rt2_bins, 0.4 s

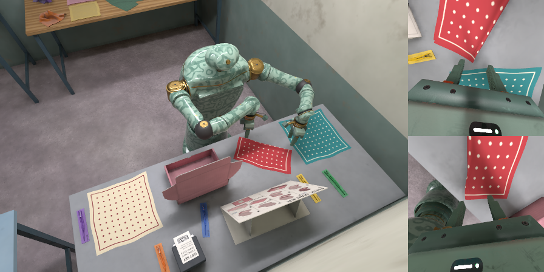R 401 64 900, 14 -6 -99, 90 -40 16, 51. L 547 276 899, 13 -12 -98, -90 40 -17, 51. Base. Camera 1017 -471 2039, -50 22 -84, 39 92 1

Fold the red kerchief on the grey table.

0 173 110 140 138 141 173 121 121 117 140 132 146 171 121 128 128 128
